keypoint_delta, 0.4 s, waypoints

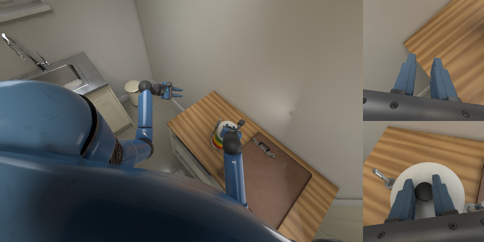R 281 668 346, 30 63 72, 92 0 -39, 29. L -8 615 564, 82 50 29, -3 53 -85, 26. Base. Camera 1754, 0 86 50, 100 0 0

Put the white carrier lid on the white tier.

R500500500486500507513500495 B500500500
